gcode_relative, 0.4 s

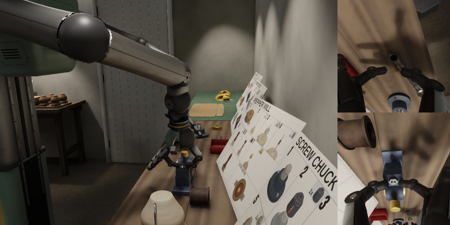R 542 -47 74, 0 20 -98, -100 0 0, 19, tips 0 -20 129, 23 102 130, 0 17 130, -23 101 131. L 472 355 57, 4 -5 -100, -85 52 -5, 27, tips 0 23 129, 23 -103 129, 0 -21 131, -23 -101 130. Base. Camera 676 -868 435, -20 96 -21, 98 19 -4

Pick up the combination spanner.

T1 G91 G1 X0.0 Y0.0 Z0.0 A0.0 B0.0 C0.0 S19.4
T2 G91 G1 X-7.0 Y33.4 Z-4.4 A0.3 B-0.1 C16.4 S27.4
